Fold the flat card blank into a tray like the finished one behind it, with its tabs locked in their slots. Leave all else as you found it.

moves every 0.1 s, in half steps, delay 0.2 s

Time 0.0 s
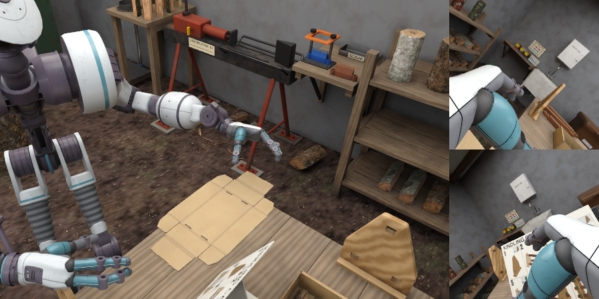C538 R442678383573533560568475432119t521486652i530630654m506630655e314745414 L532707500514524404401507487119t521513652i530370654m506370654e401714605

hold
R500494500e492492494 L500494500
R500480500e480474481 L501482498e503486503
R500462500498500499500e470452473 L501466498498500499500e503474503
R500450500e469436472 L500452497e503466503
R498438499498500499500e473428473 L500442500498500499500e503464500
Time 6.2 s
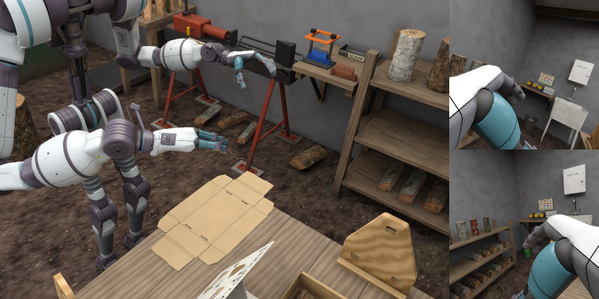C538 R491680476558566548581459459099t522499654i530618655m506619654e334698462 L537682588536544417412545486101t522503654i530382655m506382655e395699679

R454562458467516502500t500504500 L476530396528520481500t500494500i500504500m500505500
R454560458468514505500t500506500i500495500m500494500 L478532397526520480500i500505500m500506500
R454554455468514505500t500506500i500495500m500495500 L478532400526520480500t500493500i500507500m500507500
R454552455468516505500t500506500i500494500m500494500 L479534403526520480500t500491500i500505500m500506500
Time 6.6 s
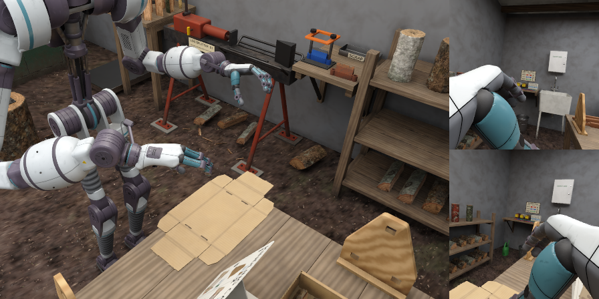C538 R481695465560577522577450461085t522506653i530611655m506611654e318700469 L531689564531556423420559510085t522495654i530389655m506389655e406703675

R451550455469516503500t500505500i500495500m500495500 L477536404528520481500t500490500i500504500m500505500
R450546457469516503500t500506500i500494500m500494500 L479538405527520483500t500491500i500505500m500506500
R452540458469514503500i500495500m500492500 L479538408525520482500t500498500i500508500m500505500
R457536465472514503500t500506500i500494500m500494500 L481540410526520480500t500497500i500510500m500506500
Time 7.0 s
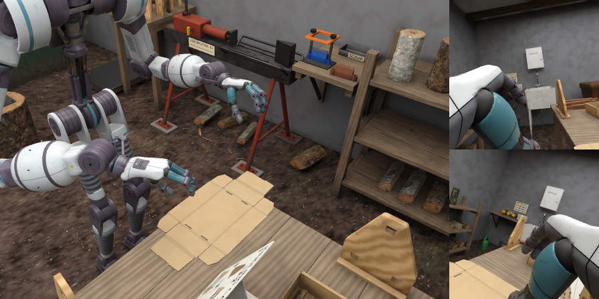C538 R471705455560580498575444464072t522512653i530604655m506604654e308702478 L526697544529566431431565533068t522484654i530396655m506396655e417706670

R464528471477510502500t500507500i500495500m500495500 L481540412528520481500i500505500m500505500
R472522477483508502500t500510500i500494500m500495500 L483538416527520483500t500496500i500505500m500506500
R480514481489506501500t500510500i500492500m500495500 L484536425523518485500t500493500i500506500m500508500e553508466
R486512489492506501500t500509500i500494500m500494500 L486532437519516487500t500491500i500507500
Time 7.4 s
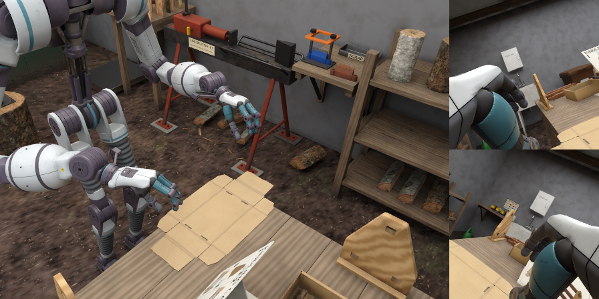C538 R463711448558579481573439469056t522520653i530597655m506597654e302703487 L522705527530574440446565554058t522482654i530404655m506403655e429708664

Rt500507500i500495500m500493500 L489524450514512489500t500489500i500506500m500505500
R497502500t500502500i500495500m500496500 L492518462512510492500t499496500i500506500m500506500
Rt500502500i500495500m500496500 L495514475509506495500t499496500
R500500500i500495500m500496500 L499506486t500496499i500504499m500502499
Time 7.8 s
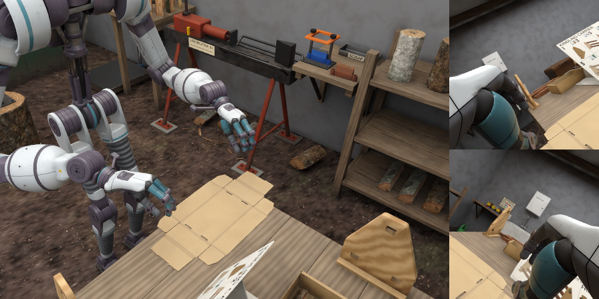C538 R461712446557579476572438469040t522529653i530590655m506589654e301704490 L520711516532578446457562566040t522471654i530412655m506410655e436710658

Rt500506499i500496499m500498500 L498504493t501489498i500507499m500503499
Rt499499500i500499500 L498500499500502500500t500499500i500501500m500501500
Rt500501500i500498500m500499500 Li500498500
Rt500507498i500494499m500497499
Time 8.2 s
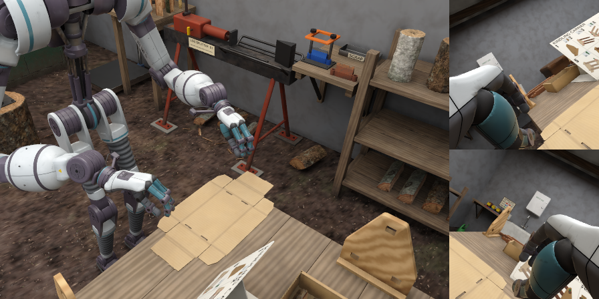C538 R461712446557579476572438469033t522532653i530585654m506586654e301704490 L520712514532579448459561567029t522465653i530418654m506414654e438710657

Rt500501500i500499500m499500500 Li500498500
Rt500498501i500502501m500500501 Lm500501500
R500500500i500504501 L502500501
hold
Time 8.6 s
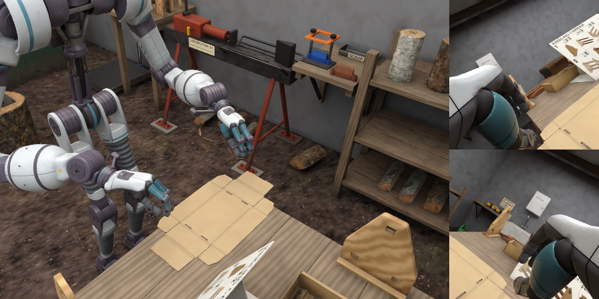C538 R461712446557579476572438469031t522533653i530583654m506586654e301704490 L520712514532579447459561568034t521469654i530415654m506414655e439710658

R502500501
hold
hold
hold
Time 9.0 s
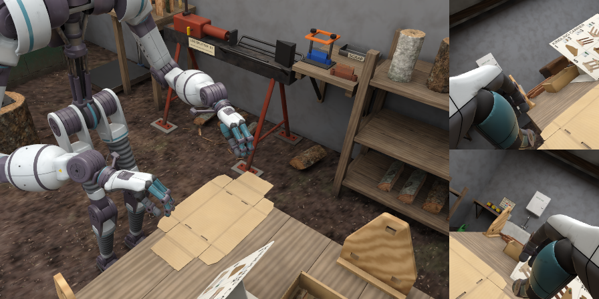C538 R461712446557579476572438469034t522531654i530585655m506586655e301705490 L520712514532579447459561568034t521469654i530415654m506415654e439709658

R514510486500498503500t500502500i500498500m500498500 L516510487502498501500t500499500i500499500
R532522470502498507500t500504500m500497500 L534522474506496502500t500494499i500502500m500502500
R554536446506498512500t500505500i500495500m500495500 L559536456511496506500t500498500i500501500m500501500
R567544433507496513500t500507499i500496499m500497499 L577546444514496509500t500495500i500504500m500504500
R576548425506496515500t500501500i500499500 L585548437515494510500i500504500m500505500
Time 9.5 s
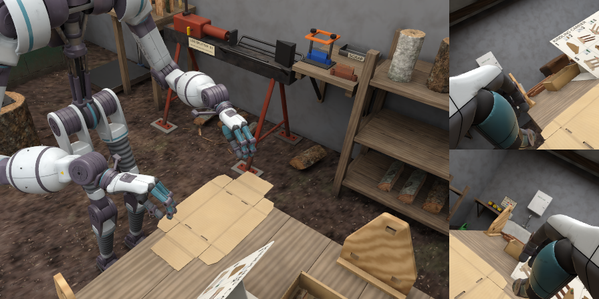C538 R465715443555581477575441469030t522533654i530583655m506583655e307704483 L524715511532581450458559568030t521466653i530415654m506416654e443711651

R575550427506496515500t500502500i500497500m500497500 L582550438515494510500i500504500
R571554434506496512500t500508498i500495499m500497499 L575554440509496508500i500501500m500501500
R562560442504498508500t500501500i500499500m500499500 L569562447506498505500t500493498i500504499m500502499
R546560460t500502500i500499500m500499500 L549562462503498503500t500499500i500501500m500501500
